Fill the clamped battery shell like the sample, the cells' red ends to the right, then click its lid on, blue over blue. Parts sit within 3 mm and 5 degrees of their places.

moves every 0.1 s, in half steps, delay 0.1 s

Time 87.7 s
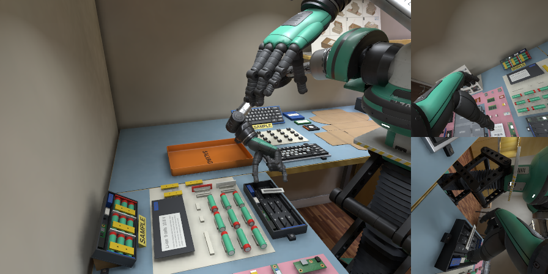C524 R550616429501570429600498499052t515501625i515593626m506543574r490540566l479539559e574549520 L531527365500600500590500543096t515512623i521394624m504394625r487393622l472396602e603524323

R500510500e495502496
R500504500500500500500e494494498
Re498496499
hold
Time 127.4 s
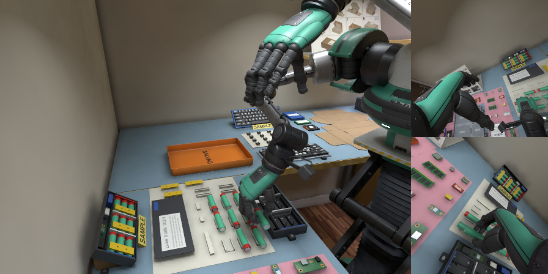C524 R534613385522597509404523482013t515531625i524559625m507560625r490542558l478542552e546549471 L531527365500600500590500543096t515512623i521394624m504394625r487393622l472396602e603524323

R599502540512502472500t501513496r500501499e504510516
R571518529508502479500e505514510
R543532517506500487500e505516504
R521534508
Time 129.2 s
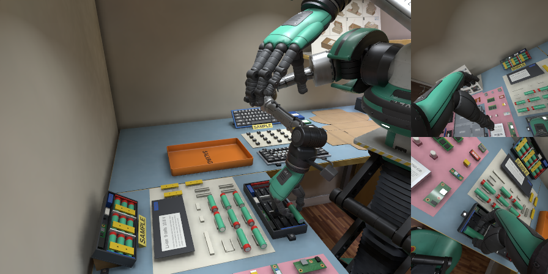C524 R557618394540590516410542487013t515531624i524559626m506559625r490543556l478541551e547553473 L531527365500600500590500543096t515512623i521394624m504394625r487393622l472396602e603524323

R501508498
R502508499496500501500
R502508501492500500500
R501508504490500497500
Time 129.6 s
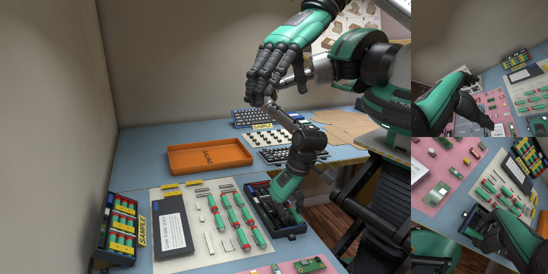C524 R557620393540590516410542488013t515531624i524559626m506559625r490543556l478541551e548554473 L531527365500600500590500543096t515512623i521394624m504394625r487393622l472396602e603524323

R499506504490500497500
R499504502492500498500
hold
hold
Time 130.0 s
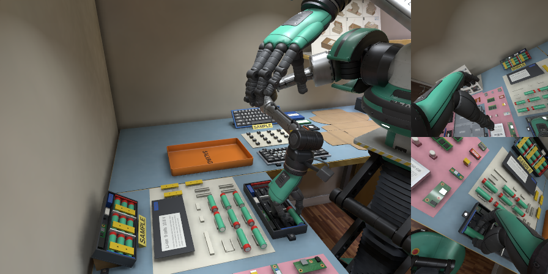C524 R557621394541590511411543485013t515531624i524559626m506559625r490543556l478541551e549554477 L531527365500600500590500543096t515512623i521394624m504394625r487393622l472396602e603524323

hold
Rt501507498i499497499m500497499
R500496500t501500500i500499500m500499500
R500486500t500499500i500501500m500501500
R500476500t500499500i500502500m500502500
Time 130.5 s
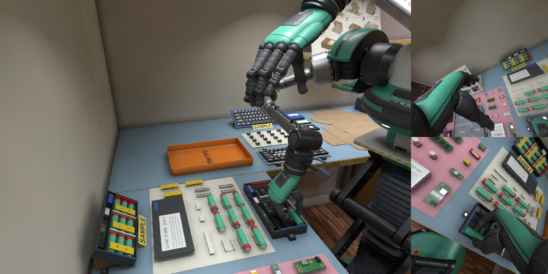C524 R557621394542590510411543485014t515530625i524559626m506560625r490543556l478541551e549554477 L531527365500600500590500543096t515512623i521394624m504394625r487393622l472396602e603524323

R495464496499500504500t500499500i500502500m500503500
R484456491498500508500t500498500i500503500m500503500
R456466479497498516500t500496500i500507500m500506500r500498503l500500503
R428484462495498524500t500498500r500498506l500499503e491484474
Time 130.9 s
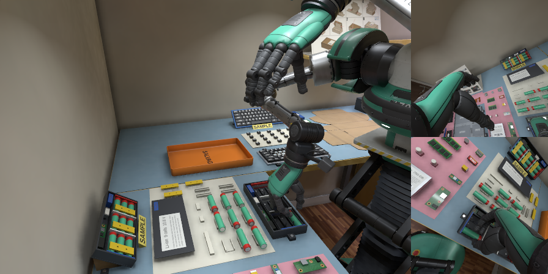C524 R555615393539592509410540485019t515528625i524562626m506563625r490543556l478541551e548552477 L531527365500600500590500543096t515512623i521394624m504394625r487393622l472396602e603524323

R404496451492498533500r500499504l501498506e491486466
R395500446491496537500i499501500r500500502l501499503e494490465
R395504446491496539500r500500502l500500503e496498465
R404510451490496535500l500500502e500502466
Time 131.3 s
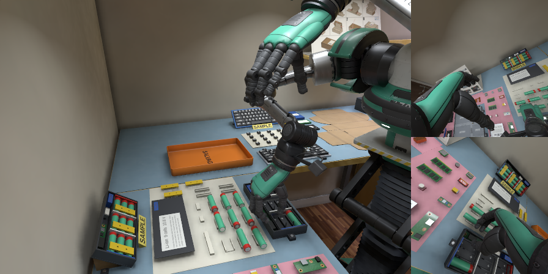C524 R537613384520598506404521482026t515526625i524568626m506567625r490541561l479540556e546550471 L531527365500600500590500543096t515512623i521394624m504394625r487393622l472396602e603524323

R429522464492498527500r500500502
R456528479495498517500r500500502l500500502
R481528492497500510500r500500502l501500501
R492518498r500500502l501500501
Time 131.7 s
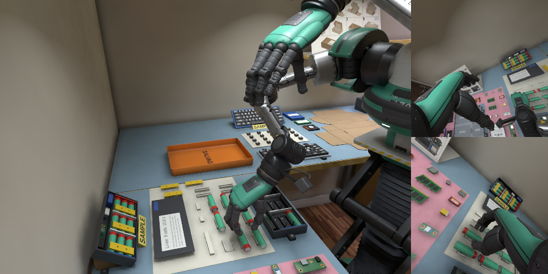C524 R521617377502600502402502479026t515526625i523568626m506567625r490541563l478540558e546551465 L531527365500600500590500543096t515512623i521394624m504394625r487393622l472396602e603524323

hold
Rr500499501
R502500501r500499501
hold
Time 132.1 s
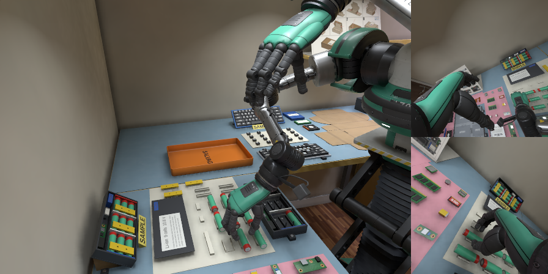C524 R520619376500600501402500479026t515526625i523568626m506567625r490541565l479540559e547552465 L531527365500600500590500543096t515512623i521394624m504394625r487393622l472396602e603524323

hold
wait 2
R500504500
R500510500
R500520500501500498500
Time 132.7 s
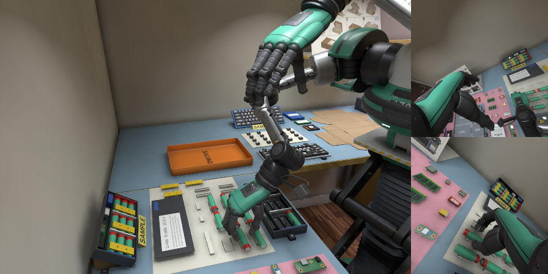C524 R520620376500600501402500480026t515526625i523568626m506567625r490540566l479540559e547552465 L531527365500600500590500543096t515512623i521394624m504394625r487393622l472396602e603524323

R499524502501502498500
R499522502
R500514500
R500508500
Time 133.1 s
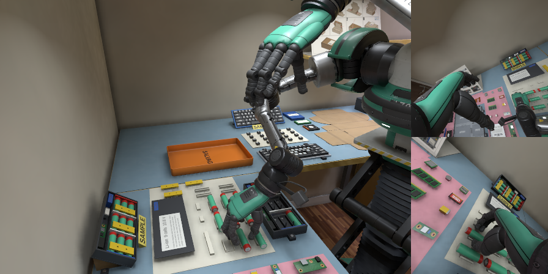C524 R520624377501600502402501480026t515526625i523568626m506567625r490540566l479540559e547554464 L531527365500600500590500543096t515512623i521394624m504394625r487393622l472396602e603524323

hold
hold
hold
Rt500506500i500494500m500495500
hold
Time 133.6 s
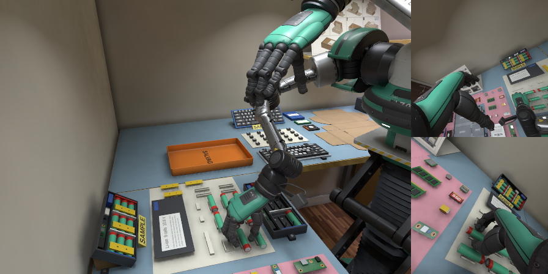C524 R520625377501600501402501480026t515526625i523567626m506567625r490540566l479540559e548555464 L531527365500600500590500543096t515512623i521394624m504394625r487393622l472396602e603524323

Rt500501500i500494500m500495500
Ri500493500m500495500
R500500500i500499499m500494499
Rt500506499i500497499m500499499
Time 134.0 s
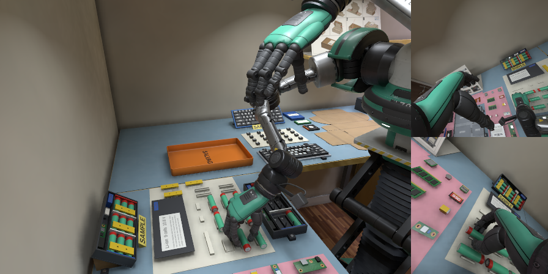C524 R520625377501600501402501480019t515527625i524561627m507561626r490540566l479540559e548555464 L531527365500600500590500543096t515512623i521394624m504394625r487393622l472396602e603524323

Rt500512497i499496498m500499498r500500498l500500499
Rr500500497l500500497
R500494500t501509498i499495499m499497499
R500484500r500500497
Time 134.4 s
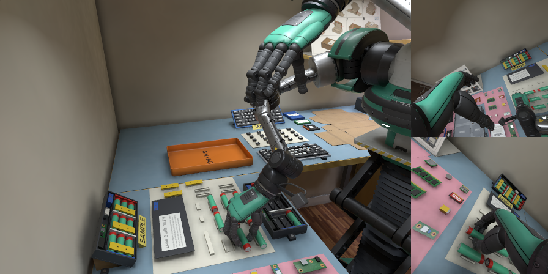C524 R520625377501600501402501480015t515531624i524561626m507562625r490540564l479540557e548555464 L531527365500600500590500543096t515512623i521394624m504394625r487393622l472396602e603524323

R500464500t501507498i499494498m500496499l500501498
R500442500t501509498i499494498m500495499r500500497l500501498e490472505
R500436500t501511497i499493498m500495498l500501498e489470507
R500446500500498500500t501512497r500501497l500501498e492474506
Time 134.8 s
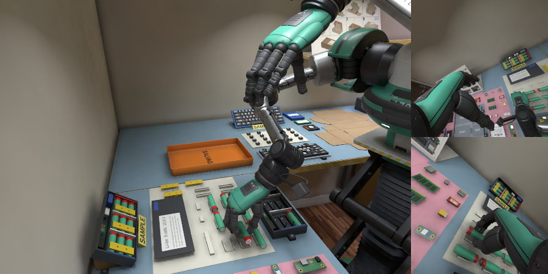C524 R520617377500600501402501480014t515531624i523560625m506560625r490540561l478541555e547552465 L531527365500600500590500543096t515512623i521394624m504394625r487393622l472396602e603524323

R502464507501488496500t501513497i499493498m500494498l500501498
R504482516500472494500
R508496528498452487500t501513496r500501498l500500498
R510500536499436483500
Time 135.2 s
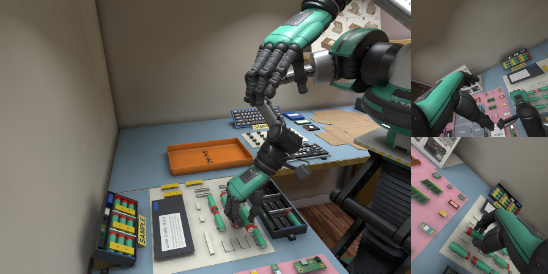C524 R521611379505600502407505463013t515531625i523560626m507560625r490541558l478542552e546547473 L531527365500600500590500543096t515512623i521394624m504394625r487393622l472396602e603524323

R513498541501426482500
R513498539501422482500m499494497r499501499e508476559
R514498538504422480500
R514498538508422481500
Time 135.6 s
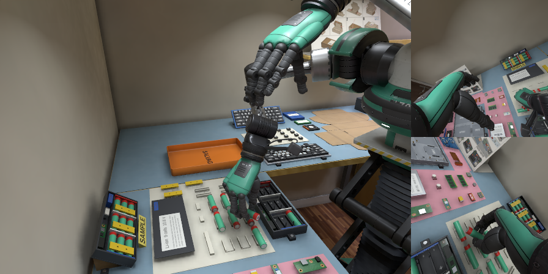C524 R524611388516598509440517422013t515531624i523560626m506560625r490542556l478541551e547543485 L531527365500600500590500543096t515512623i521394624m504394625r487393622l472396602e603524323

R516500538511422484500
R516500538513422485500
R518500539514422488500
R520500537515422490500
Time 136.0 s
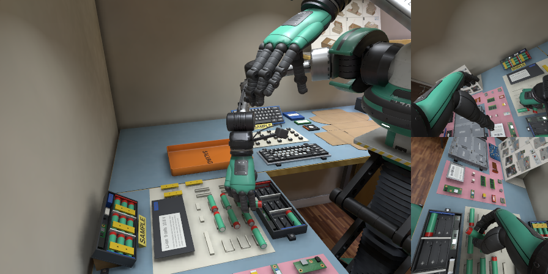C524 R527611395517596524484527405013t515531624i523560626m506560625r490542556l478541551e547543485 L531527365500600500590500543096t515512623i521394624m504394625r487393622l472396602e603524323

R522500538514420494500
R523500540511420499500e494494484
R523500542506420502500e497492497
R524498545503418505500e500492506
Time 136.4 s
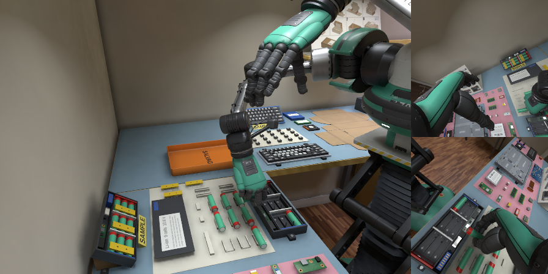C524 R532610404500593538542534416013t515531624i523560626m506560625r490542556l478541551e546542482 L531527365500600500590500543096t515512623i521394624m504394625r487393622l472396602e603524323

R524500547501418504500e502496513
R524498547501418504500e504494516
R523500549499420504500e506494523
R523498549498420506500e507492527
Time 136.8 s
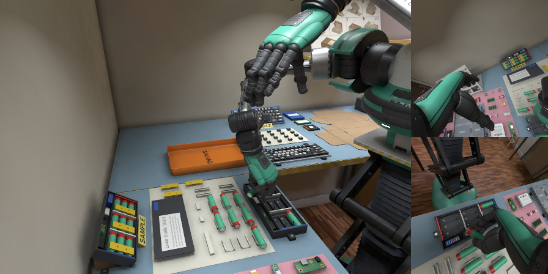C524 R536610414476592530580536452013t515531624i523560626m506560625r490542556l478541551e547541486 L531527365500600500590500543096t515512623i521394624m504394625r487393622l472396602e603524323

R523500551496420505500e509492532
R521500550497418503500
R519498547498424501500
R517500541498434501500
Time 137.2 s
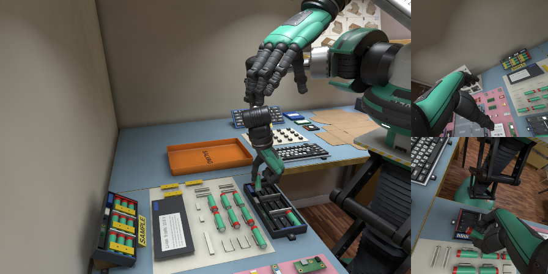C524 R540610423462592510592538501013t515531624i523560626m506560625r490542556l478541551e550540493 L531527365500600500590500543096t515512623i521394624m504394625r487393622l472396602e603524323

R512502531498452501500
R506508516500472500500
R502518507
R501532502
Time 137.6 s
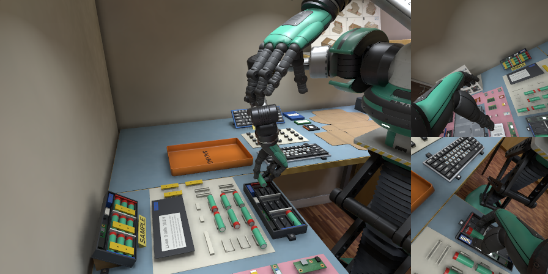C524 R541611426460592500590539522013t515531624i523560626m506560625r490542556l478541551e551539496 L531527365500600500590500543096t515512623i521394624m504394625r487393622l472396602e603524323

R500534500500500500500
R500528500
R500514500
hold
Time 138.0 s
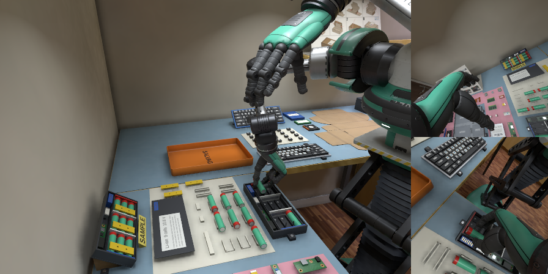C524 R541618427461592500590538522013t515531624i523560626m506560625r490542556l478541551e551542496 L531527365500600500590500543096t515512623i521394624m504394625r487393622l472396602e603524323

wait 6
R500500500
R500502500498500499500
R500504500
R500504500498502499500
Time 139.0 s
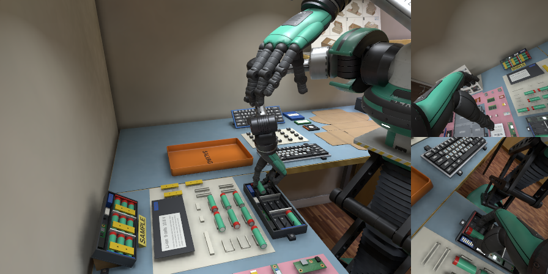C524 R541618427461592500590539522013t515531624i523560626m506560625r490542556l478541551e551542496 L531527365500600500590500543096t515512623i521394624m504394625r487393622l472396602e603524323

R501506498498502501500
R501508498
R501510498496500499500
R500510500492500498500
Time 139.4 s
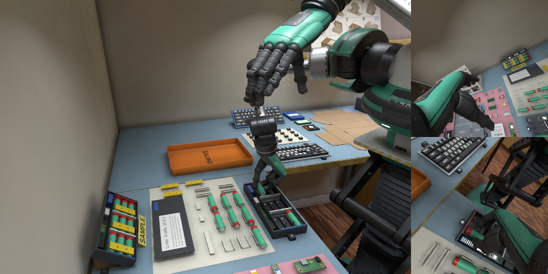C524 R541620426460592499590539521013t515531624i523560626m506560625r490542556l478541551e552543496 L531527365500600500590500543096t515512623i521394624m504394625r487393622l472396602e603524323

R499508502488500497500
R501506504490500499500
R501504502494500500500
hold
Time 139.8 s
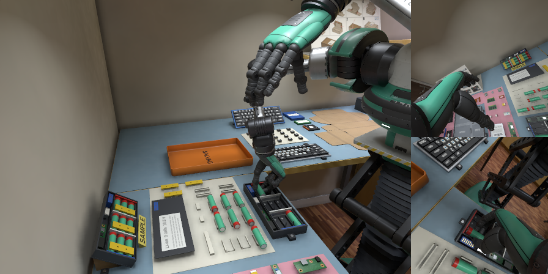C524 R541621426462592493590539518013t515531624i523560626m506560625r490542556l478541551e553543499 L531527365500600500590500543096t515512623i521394624m504394625r487393622l472396602e603524323

hold
Rt501510497i499495498m500496498
R500498500t500503499i500498499m500499499
R500488500t500499500i500501500m500501500
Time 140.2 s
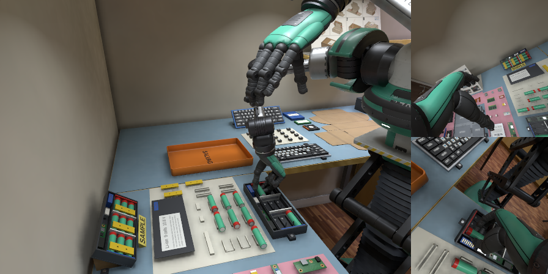C524 R541622426461592492590539518014t515531624i523559625m506560625r490542556l478541551e553543499 L531527365500600500590500543096t515512623i521394624m504394625r487393622l472396602e603524323

R500474500t500499500i500502500m500501500e499484504
R499454498501506498500t500499500i500502500m500502500
R495442494501514498500t500498500i500502500m500502500
R488454486499534496500t500496500i500506500m500505500r500499502l500500501
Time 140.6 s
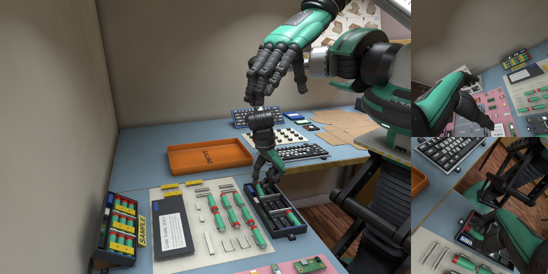C524 R541615426462592493591539515017t514529624i523561625m506562625r490542556l478541551e553541500 L531527365500600500590500543096t515512623i521394624m504394625r487393622l472396602e603524323

R478476477500554494500m500505500r501497503l501497503
R471492471499570489500t501498500r500499506l501498505
R468500468499576489500t501500500r500499504l501499503
R466504467497578491500r500500503l500500502e493502488
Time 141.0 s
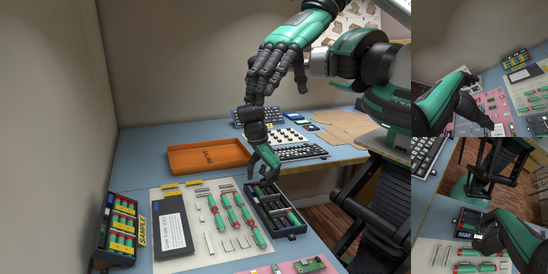C524 R536611422467594507592534479026t515526624i523567625m506567625r490540561l478539555e552540498 L531527365500600500590500543096t515512623i521394624m504394625r487393622l472396602e603524323

R466502467494580492500r500500502l500500502
R465502471492580491500r500500502
R467502471492580493500r500500502
R467502471491580495500r500500502l501500502
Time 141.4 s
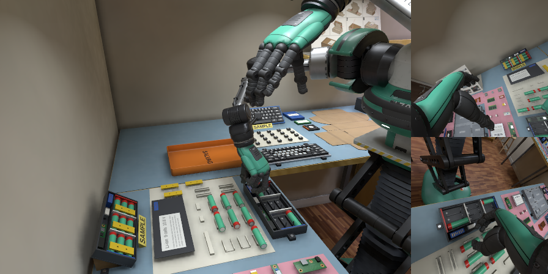C524 R530612416481596519568527432026t515526624i523567625m506567625r490540564l478539557e551541496 L531527365500600500590500543096t515512623i521394624m504394625r487393622l472396602e603524323

R467502471491580495500r500500502e504500507
R464504473490578497500e504498507
R464504475490578499500l500500501e504498507
R468504476490580499500e504502507
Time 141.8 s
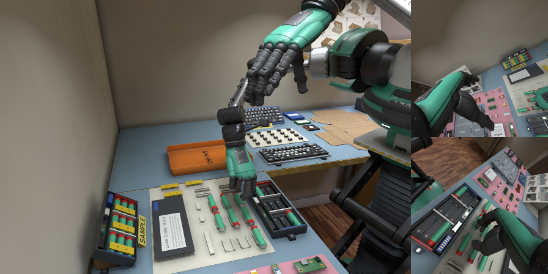C524 R523612410495598520522521405026t515526624i523567625m506567625r490540566l479539559e552542497 L531527365500600500590500543096t515512623i521394624m504394625r487393622l472396602e603524323

R468502474489580501500e503502505
R468504474489580503500e501500502
R470504474488580505500
R472502475490580505500
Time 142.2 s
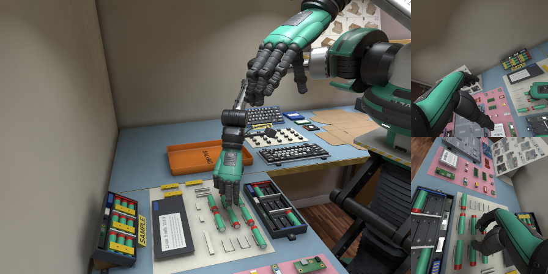C524 R517613405504599513467514407026t515526624i523567625m506567625r490540566l478539560e552542497 L531527365500600500590500543096t515512623i521394624m504394625r487393622l472396602e603524323

R472502475492580506500
R471504472491580508500
R471504472493580508500
R473506473495576509500e484522447
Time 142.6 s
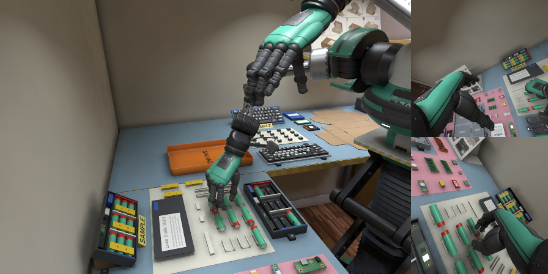C524 R510614399505600504418506443026t515526624i523567625m506567625r490540566l478539560e550546492 L531527365500600500590500543096t515512623i521394624m504394625r487393622l472396602e603524323

R474510476497570510500e486520444
R482518482498552508500
R488522490500532506500
R497522497501514502500
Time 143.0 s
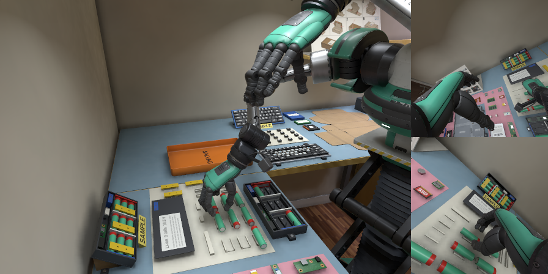C524 R506618395501600501403501478026t515526624i523567625m506567625r490540566l478539560e548550482 L531527365500600500590500543096t515512623i521394624m504394625r487393622l472396602e603524323

R500514500
R500506500
R500502500500500500500
hold
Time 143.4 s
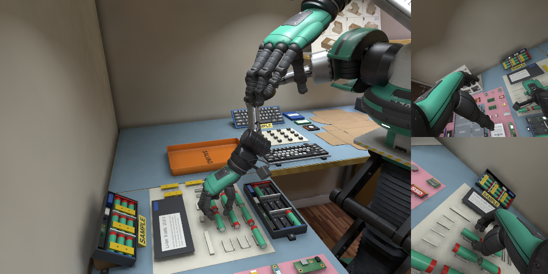C524 R505620395500600501402501479026t515526624i523567625m506567625r490540566l478539560e548551481 L531527365500600500590500543096t515512623i521394624m504394625r487393622l472396602e603524323

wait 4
R502502501
R502508501
R502518501
R502524499
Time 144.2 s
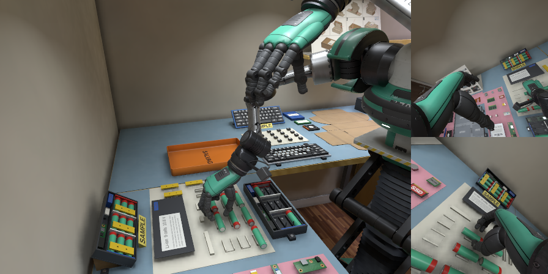C524 R505621395501600501402501480026t515526624i523567625m506567625r490540566l478539560e548551481 L531527365500600500590500543096t515512623i521394624m504394625r487393622l472396602e603524323

R502522501
R500514500
hold
R500502500
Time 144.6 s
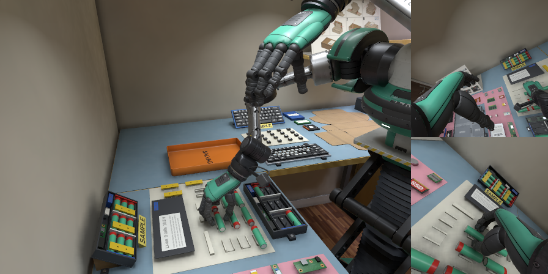C524 R506625395501600501402501480026t515526624i523567625m506567625r490540566l478539560e549553480 L531527365500600500590500543096t515512623i521394624m504394625r487393622l472396602e603524323

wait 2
Rt500505500i500495500m500496501
hold
Rt500505500i500495500m500495500
Rt500499500i500495500m500494500
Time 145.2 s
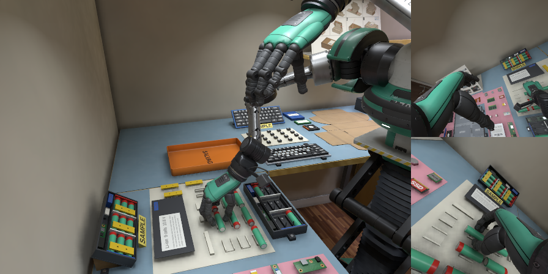C524 R506625395501600501402501479020t515529625i523564626m506564626r490540566l478539560e549553480 L531527365500600500590500543096t515512623i521394624m504394625r487393622l472396602e603524323

Ri500499500m500494500
Rt500504499i500499499m500499499
Rt501509498i500497499m500498498r500500499l500500499
Rt501510498m500498498r500500497l501500497
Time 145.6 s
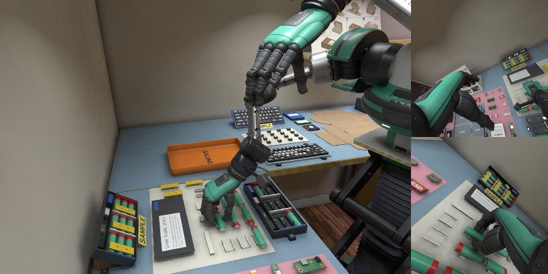C524 R505625395500600501402501480018t515528625i524561625m506561626r490540566l478539560e549553480 L531527365500600500590500543096t515512623i521394624m504394625r487393622l472396602e603524323

R502494501
R504484501i499496499m500496499r500500497l501500497
R515466498501500498500t500507498i499495498m499495498r500501498l500501498
R536444498504500495500t500508498i499494498r500501497l500501498
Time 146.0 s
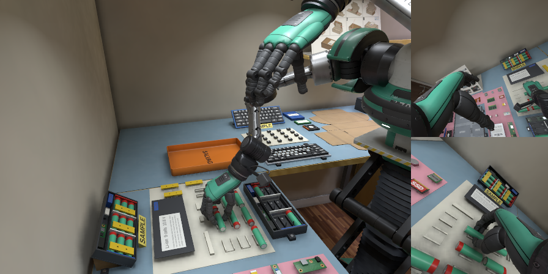C524 R506624395501600501402501479014t515532624i524561626m507561625r490540563l479539557e549553481 L531527365500600500590500543096t515512623i521394624m504394625r487393622l472396602e603524323

R568438495507500490500t500510497i499494498m500495498l500501498e493474504
R598452494508502486500t501512497m500495498r500500497l500501498e493480496
R617472493510502482500e495492488
R623484493510500480500t501513496i499493498m499494498r500501498l500501498e497504480
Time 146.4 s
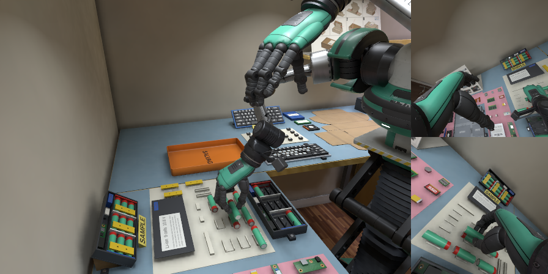C524 R521613394508600505402509481013t515532624i524560625m506560625r490541559l478541554e548549481 L531527365500600500590500543096t515512623i521394624m504394625r487393622l472396602e603524323

R621492494512500481500e497508474
R616502495512500481500e498514470
R595516495509502484500r499501498l500500499e500518471
R564532496505500489500
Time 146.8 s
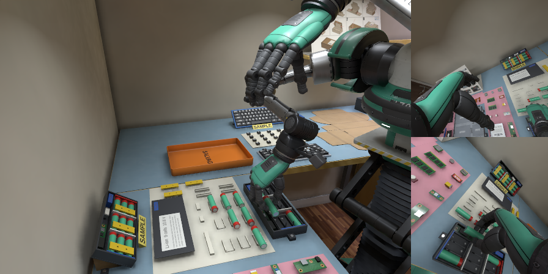C524 R543611393519598511404521482013t515532624i524560625m506560625r490542558l478541552e547550477 L531527365500600500590500543096t515512623i521394624m504394625r487393622l472396602e603524323

R534534500
R513526500
R502514499501500498500
R500506500
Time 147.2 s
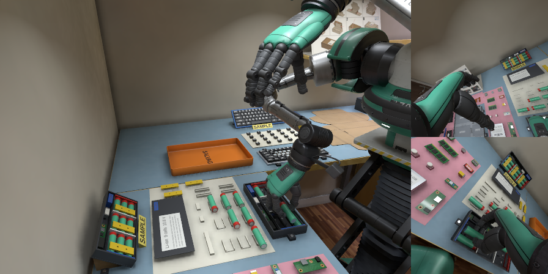C524 R552617393524596513405526482013t515532624i524560625m506560625r490542556l478541551e548554475 L531527365500600500590500543096t515512623i521394624m504394625r487393622l472396602e603524323

hold
hold
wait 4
R500500500
R500502500498502501500
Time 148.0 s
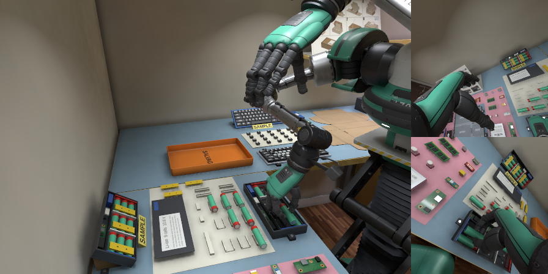C524 R552618393524596514405527482013t515532624i524560625m506560625r490542556l478541551e548554474 L531527365500600500590500543096t515512623i521394624m504394625r487393622l472396602e603524323

R500504500
R502504501
R502506501498500499500
R501508498
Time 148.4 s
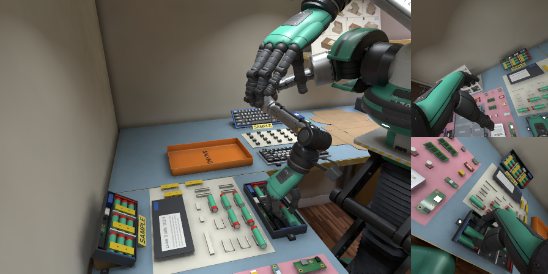C524 R552619393524596512405526483013t515532624i524560625m506560625r490542556l478541551e548555475 L531527365500600500590500543096t515512623i521394624m504394625r487393622l472396602e603524323

R500510500494500498500
R500510500492500498500
R499508502490502499500
R499508502490500499500
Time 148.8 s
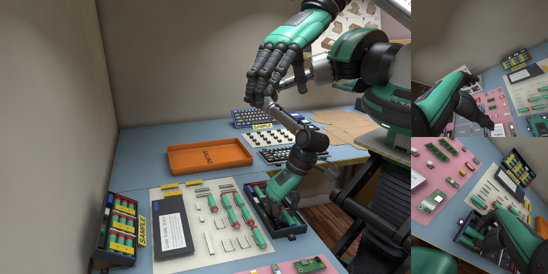C524 R552621392525596509405526482013t515532624i524560625m506560625r490542556l478541551e549556477 L531527365500600500590500543096t515512623i521394624m504394625r487393622l472396602e603524323

hold
R499502502498500499500
hold
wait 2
Rt501510497i499494498m500496498
